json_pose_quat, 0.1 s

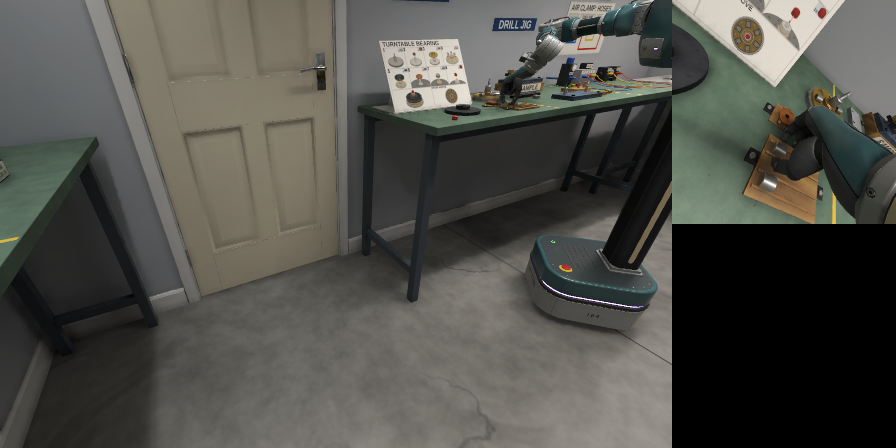R 462 -143 880, 0 -1 -100, 71 -71 0, 17, tips 15 24 125, 15 69 125, 6 43 74, -10 40 66, -22 39 60. Base. Camera 701 1440 1100, 29 -82 -50, -95 -32 -2
{"arm": {"position": [0.462, -0.143, 0.880], "rotation": [0.002, 0.924, 0.382, -0.002], "gripper": 0.017, "thumb": [0.015, 0.024, 0.125], "index": [0.015, 0.069, 0.125], "middle": [0.006, 0.043, 0.074], "ring": [-0.010, 0.040, 0.066], "little": [-0.022, 0.039, 0.060]}, "base": [0.000, 0.000, 0.000]}

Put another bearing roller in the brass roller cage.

{"arm": {"position": [0.462, -0.143, 0.874], "middle": [0.007, 0.043, 0.073], "little": [-0.021, 0.039, 0.059]}}
